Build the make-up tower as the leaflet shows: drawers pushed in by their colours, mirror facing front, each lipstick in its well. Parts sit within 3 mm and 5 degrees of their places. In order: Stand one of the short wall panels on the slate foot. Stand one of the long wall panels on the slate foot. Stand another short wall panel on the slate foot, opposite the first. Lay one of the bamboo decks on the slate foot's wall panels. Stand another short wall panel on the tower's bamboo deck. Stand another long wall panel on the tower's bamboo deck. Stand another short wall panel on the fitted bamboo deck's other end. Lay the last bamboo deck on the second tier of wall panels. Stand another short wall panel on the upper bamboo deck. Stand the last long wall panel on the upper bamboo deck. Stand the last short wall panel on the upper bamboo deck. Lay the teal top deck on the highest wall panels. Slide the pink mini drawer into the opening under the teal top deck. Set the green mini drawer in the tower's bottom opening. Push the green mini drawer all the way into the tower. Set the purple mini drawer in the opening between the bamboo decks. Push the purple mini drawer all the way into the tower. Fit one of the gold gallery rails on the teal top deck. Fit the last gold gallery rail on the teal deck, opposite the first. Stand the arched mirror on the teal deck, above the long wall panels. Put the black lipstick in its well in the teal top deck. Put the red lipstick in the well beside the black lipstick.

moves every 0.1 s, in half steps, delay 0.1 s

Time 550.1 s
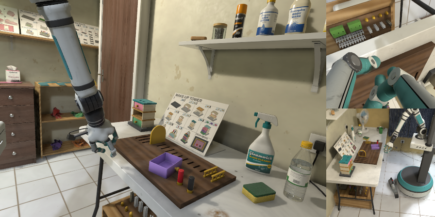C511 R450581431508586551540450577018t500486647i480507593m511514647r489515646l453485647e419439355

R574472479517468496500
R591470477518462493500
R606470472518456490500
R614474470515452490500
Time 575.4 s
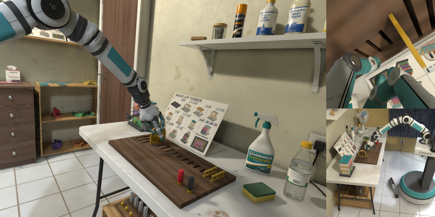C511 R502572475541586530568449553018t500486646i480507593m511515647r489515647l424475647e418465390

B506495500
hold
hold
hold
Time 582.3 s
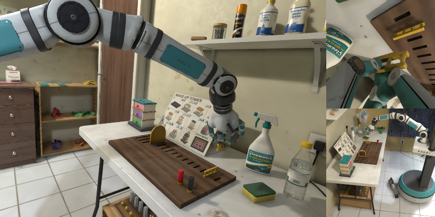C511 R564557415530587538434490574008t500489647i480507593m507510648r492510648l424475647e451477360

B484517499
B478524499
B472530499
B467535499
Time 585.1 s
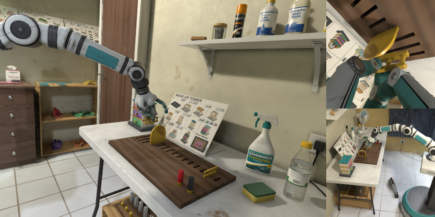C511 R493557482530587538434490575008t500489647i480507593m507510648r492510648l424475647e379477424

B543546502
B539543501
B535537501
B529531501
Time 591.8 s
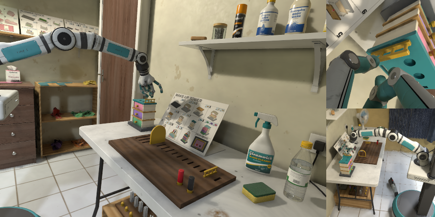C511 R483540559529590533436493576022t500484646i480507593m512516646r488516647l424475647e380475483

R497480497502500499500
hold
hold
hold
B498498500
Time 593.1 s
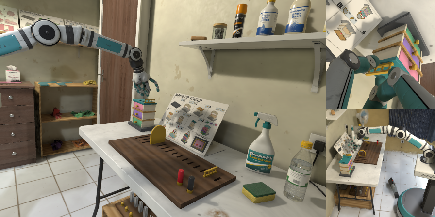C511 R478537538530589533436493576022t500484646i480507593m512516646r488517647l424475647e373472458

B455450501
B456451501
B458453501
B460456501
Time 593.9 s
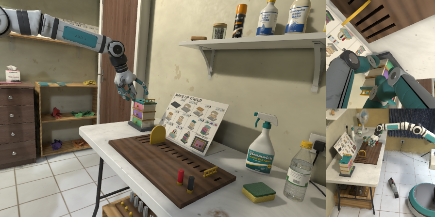C511 R464537485530589534435493576022t500484646i480507593m512516646r488517647l424475647e360473408

B490488500
hold
B505495500
B513488500
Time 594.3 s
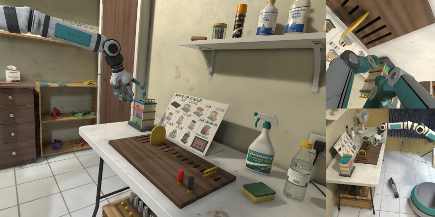C511 R462537477530589534435493576022t500484646i480507593m512516646r488517647l424475647e359473400

B521479499
B528472499
B534466499
B539461499
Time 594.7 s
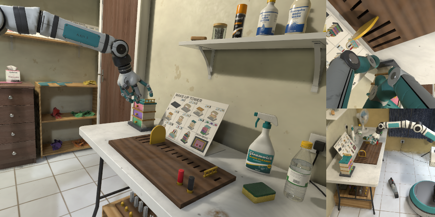C511 R471537475530589534435493576022t500484646i480507593m512516646r488517647l424475647e370473397

B543457498
B546455498
B547454498
B547454499
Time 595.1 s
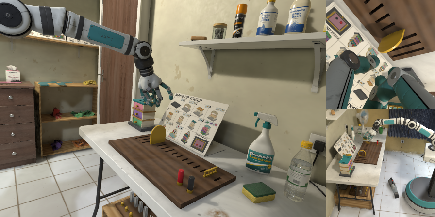C511 R499537466530589533436493576022t500484646i480507593m512516646r488517647l424475647e395473389

B546455499
B543458498
B538462498
B533467499
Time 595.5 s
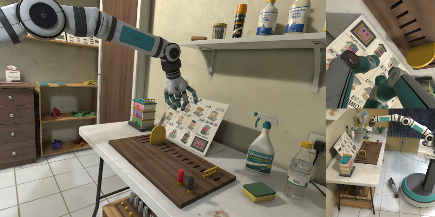C511 R527537457530589533436493576022t500484646i480507593m512516646r488517647l424475647e422473381

B526474500
B519481499
B511489499
hold
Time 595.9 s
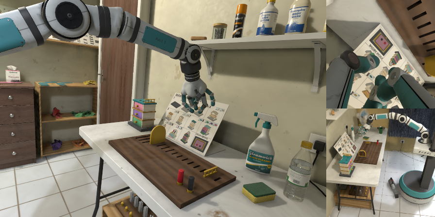C511 R543537452530589533436493577022t500484646i480507593m512516646r488517647l424475647e438472376

hold
hold
hold
hold
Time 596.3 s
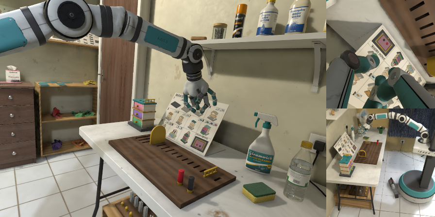C511 R544536452530589533436493577022t500484646i480507593m512516646r488517647l424475647e439472376

hold
hold
R506514482500500503500
R515536466498498504500
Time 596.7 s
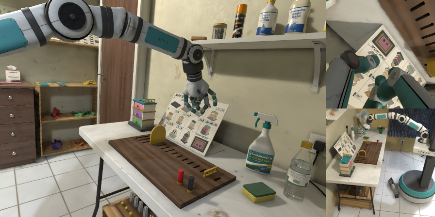C511 R544537452530589533436493577022t500484646i480507593m512516646r488517647l424475647e439473376

R522560452497498508500
R525574447495498510500
R529586441495498510500
R527594440498500510500
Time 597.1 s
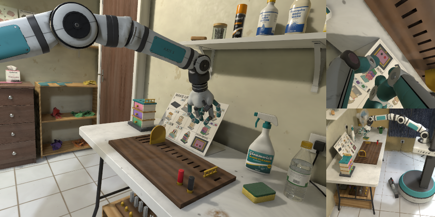C511 R548549443525592531436492576022t500484646i480507593m512516646r488517647l424475647e444479373

R529596438499500508500
R527594440498500507500
R524584445500498506500
R521572453501498504500
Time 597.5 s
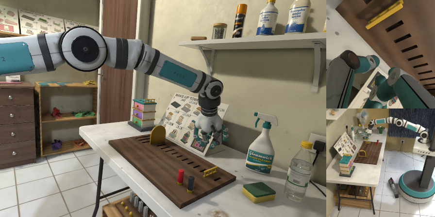C511 R555570430518594529436489576022t500484646i480507593m512516646r488517647l424475647e452493370

R514554467
R506538479
R502516490500500500500
R499504496
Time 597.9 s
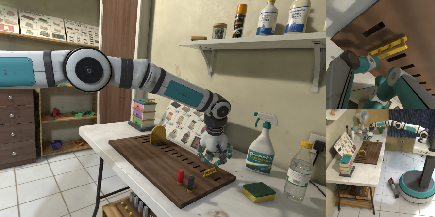C511 R558583423516594530435487575022t500484646i480507593m512516646r488517647l424475647e455502367

hold
hold
hold
hold
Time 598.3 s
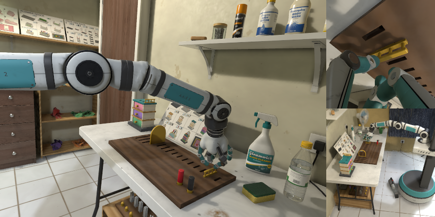C511 R558584423516594530436487575022t500484646i480507593m512516646r488517647l424475647e456504367

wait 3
R496508498
R496518498
R497522497
R499518498500498500500
R499512498
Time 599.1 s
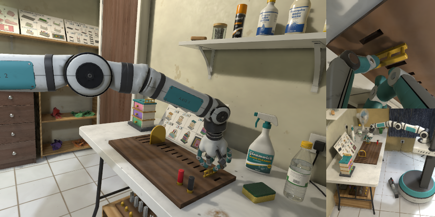C511 R558587423516594530435487575022t500484646i480507593m512516646r488517647l424475647e456505367

R497506497500500500500
R497500497
hold
hold
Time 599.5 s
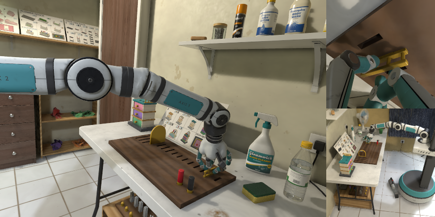C511 R558589423515594530435487575022t500484646i480507593m512516646r488517647l424475647e456507367

Rt500505500m498497500r502497500
hold
Rt500505500
Rt500503500m498497500r502497500
Rm498497500r502497500
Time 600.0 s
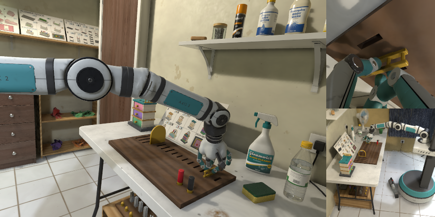C511 R558589423515594530435487575014t500489646i480507593m510513647r490514647l424475647e456507367

Rm498497500r502497500
Rm498497500r502497500
Rt500501500m498497500r502497499
Rt500502500m498497500r502497499
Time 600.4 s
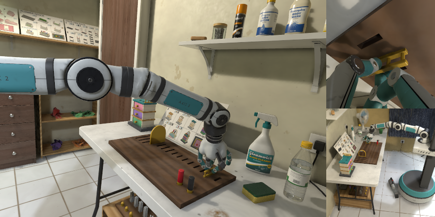C511 R558589423515594530435487575010t500489647i480507593m508511647r492512648l424475647e456507367

Rt500503499m497498500r502496499
Rt500504498m497497499r502497499
Rm497496498
R499496498
R499484498t500503498
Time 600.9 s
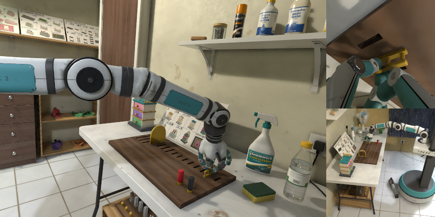C511 R558589423515594530435487575008t500490647i480507593m507510648r492511648l424475647e456507367

R497466497
R497444497502500499500
R496430498500500497500
R496432498502500496500
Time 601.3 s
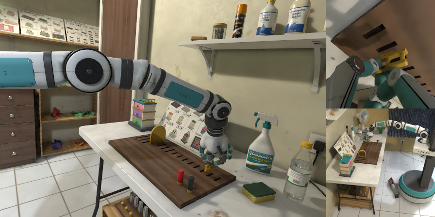C511 R558581423516594530435487575008t500489647i480507593m507510648r492511648l424475647e456502367

R497446500
R499470498
hold
R497498497
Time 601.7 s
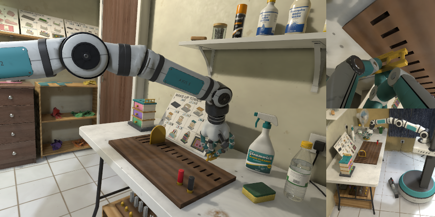C511 R558572423517594531435488575008t500489647i480507593m507510648r492511648l424475647e454494366

hold
hold
B497503498
B493508496
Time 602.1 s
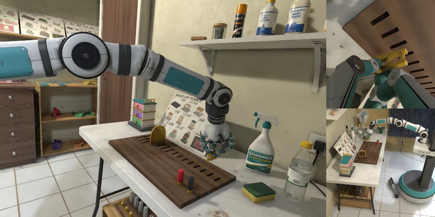C511 R558572423517594531435487575008t500489647i480507593m507510648r492511648l424475647e454494366

B488514493
B483520490
B479526488
B475531485
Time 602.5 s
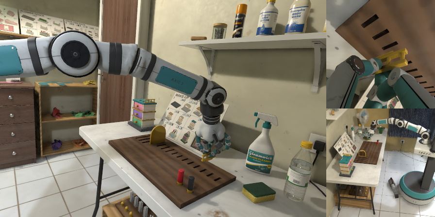C511 R552572421518594530437487576008t500489647i480507593m507510648r492511648l424475647e448494367

B471535483
B467539481
B464543479
B462546477
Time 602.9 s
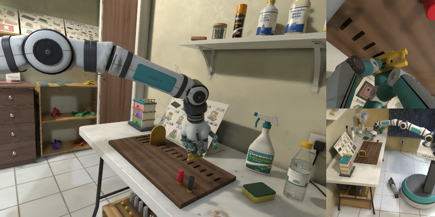C511 R538572419520594529441487580008t500489647i480507593m507510648r492511648l424475647e432494370

B461548477
B460550476
B459551475
B459550475
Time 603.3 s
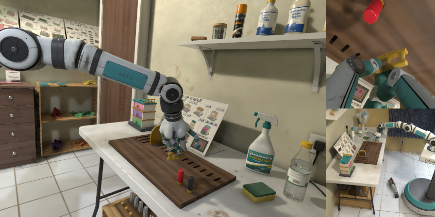C511 R519572417522594528447487584008t500489647i480507593m507510648r492511648l424475647e410494376

B459549476
B461548477
B463546478
B465543479
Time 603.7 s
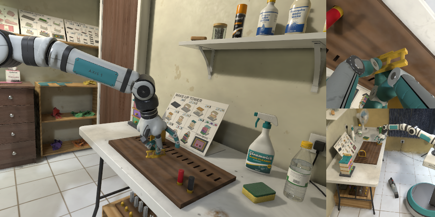C511 R500572416524594526453487587008t500489647i480507593m507510648r492511648l424475647e388495383

B467540480
B471535482
B475530485
B479525488
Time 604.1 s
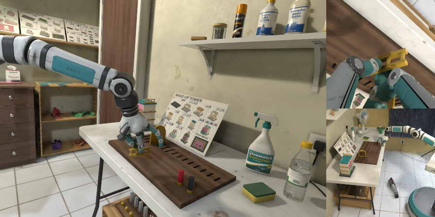C511 R485572417525594525458488590008t500489647i480507593m507510648r492511648l424475647e371495390

B483520490
B487515493
B492509496
hold
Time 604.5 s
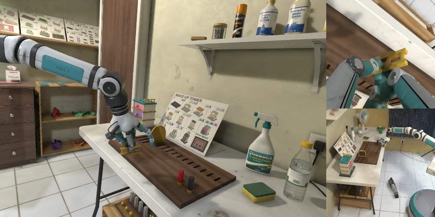C511 R477572417526594524460487591008t500489647i480507593m507510648r492511648l424475647e362495394

hold
B500500500
B502503499
B506509497
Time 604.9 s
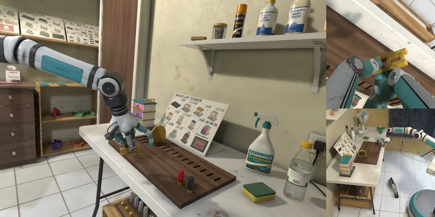C511 R477572417526594524461487591008t500489647i480507593m507510648r492511648l424475647e361495395

B512516494
B519523491
B525530489
B529536487
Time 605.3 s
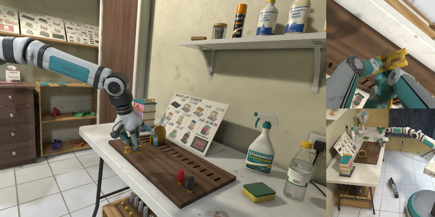C511 R481572420526593524462487592008t500489647i480507593m507510648r492511648l424475647e365495400

B533541485
B537546483
B540549482
B542552481
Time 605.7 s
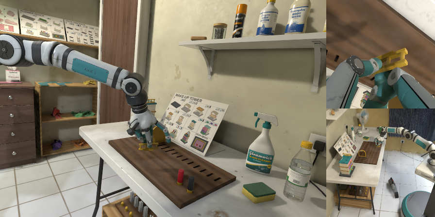C511 R496572432527594522467487594008t500489647i480507593m507510648r492511648l424475647e376495415

B544553480
B544553479
B543552480
B542551481
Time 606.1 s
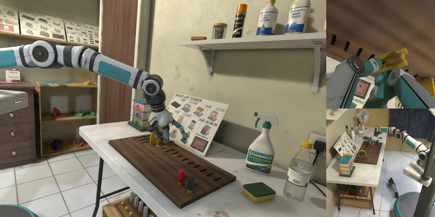C511 R513572443529594521473487595008t500489647i480507593m507510648r492511648l424475647e392495434

B540549482
B536545483
B532539485
B528534487
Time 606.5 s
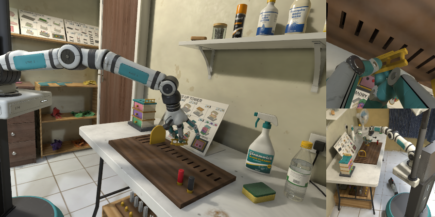C511 R528572453530594519478488597008t500489647i480507593m507510648r492511648l424475647e408494450

B523528490
B517521492
B511514495
hold
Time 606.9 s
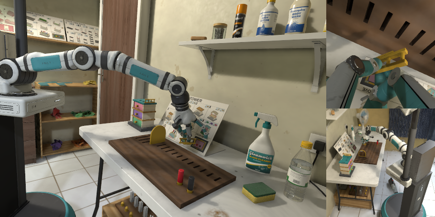C511 R537572458530594518481487597008t500489647i480507593m507510648r492511648l424475647e418494459

hold
hold
hold
hold
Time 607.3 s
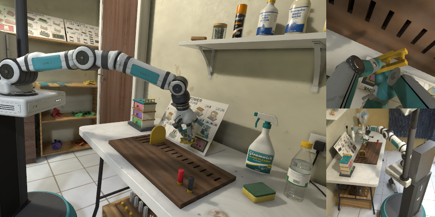C511 R538571457530594518481487597008t500489647i480507593m507510648r492511648l424475647e419494460

hold
hold
R484490522500500503500
R470482545501498504500
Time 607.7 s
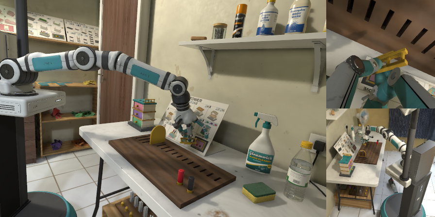C511 R538572458530594518481487597008t500489647i480507593m507510648r492511648l424475647e419494460

R458468568501496507500
R450462583502494509500
R443456594501492507500
R440452596500492506500
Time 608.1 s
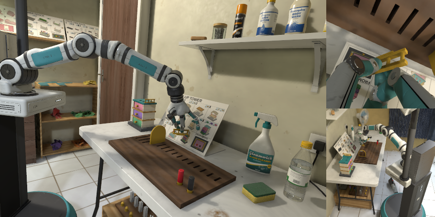C511 R530567472525595520479486597008t500489647i480507593m507510648r492510648l424475647e415481466

R440450599500490506500
R440452599501490504500
R440452599500490503500
R440452599501488502500
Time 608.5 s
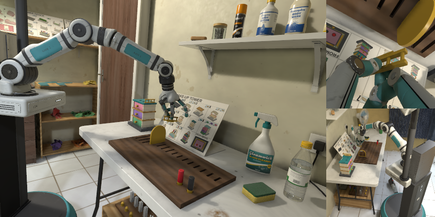C511 R515555496521596521472485595008t500489647i480507593m507510648r492510648l424475647e406465476

R440452599500488500500
R439454598502488499500
R437456599502486499500
R437458599502486499500
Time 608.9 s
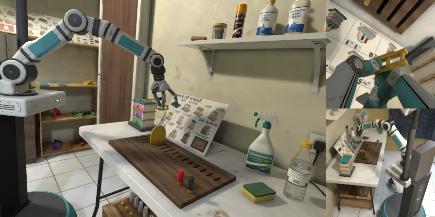C511 R502546518520595523464485592008t500489647i480507593m507510648r492510648l424475647e396454484

R439460600502486496500
R439464600502486496500
R437466602503486497500
R437470602503484497500
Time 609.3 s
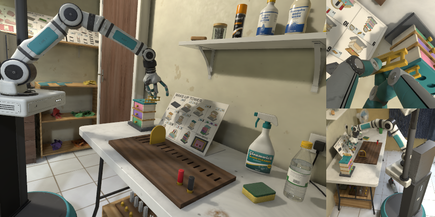C511 R489538541520595525454486588008t500489647i480507593m507510648r492510648l424475647e386447490

R437476604503484497500
R437482604503484497500
R436492603503486497500
R437500602503486497500
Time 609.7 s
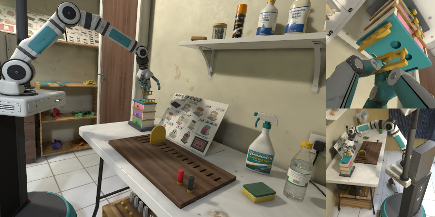C511 R476534564519594529444486581008t500489647i480507593m507510648r492510648l424475647e379444497

R444514591503488500500
R453526574501490502500
R469532550500492503500
R482528528
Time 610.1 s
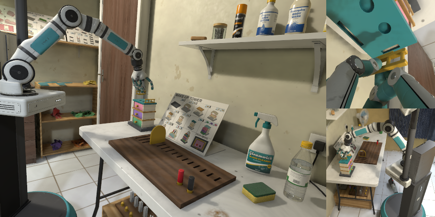C511 R465538583516594531437486576008t500489647i480507593m507510648r492510648l424475647e377446504

R491516511
hold
R497498497
hold
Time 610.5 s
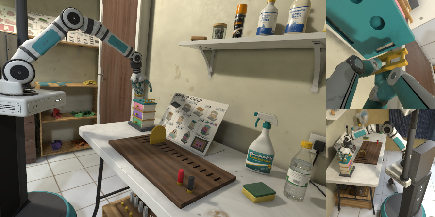C511 R463541585515594531436485576008t500489647i480507593m507510648r492510648l424475647e378447507

hold
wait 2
R499496496
hold
hold
